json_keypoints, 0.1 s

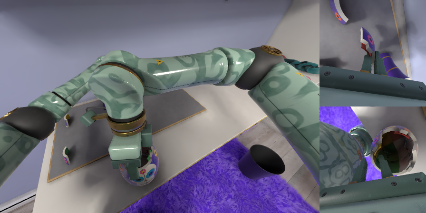R 294 40 162, -30 3 -95, 95 -3 -30, 30. L 712 131 65, 30 -12 -95, 89 -31 33, 7. Base. Camera 193 -9 458, 71 -8 -70, -11 -99 0
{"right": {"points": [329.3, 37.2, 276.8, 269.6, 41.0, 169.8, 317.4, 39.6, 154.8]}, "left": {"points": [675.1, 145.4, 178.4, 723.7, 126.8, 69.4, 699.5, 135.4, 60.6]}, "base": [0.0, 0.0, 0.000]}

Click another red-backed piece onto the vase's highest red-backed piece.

{"right": {"points": [340.7, 22.9, 302.1, 288.7, 27.8, 191.2, 337.3, 24.6, 179.6]}, "left": {"points": [637.2, 127.8, 215.2, 682.0, 110.3, 104.8, 664.1, 116.6, 98.4]}, "base": [0.0, -0.2, 0.000]}
